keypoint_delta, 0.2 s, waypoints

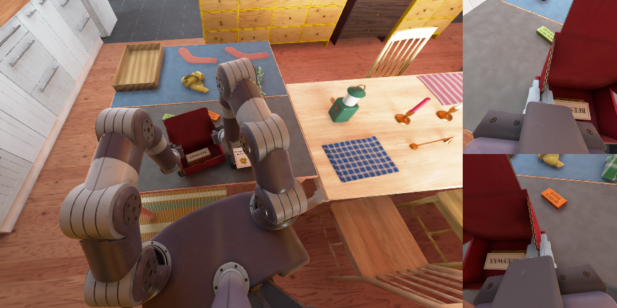R -83 709 528, -39 66 64, 85 0 52, 7. L -285 711 437, -27 66 70, 94 1 35, 7. Base. Camera 847, -1 87 50, 100 1 0

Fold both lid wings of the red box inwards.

R476523470532470545528471531 L538521499445470503458471497 B500500500
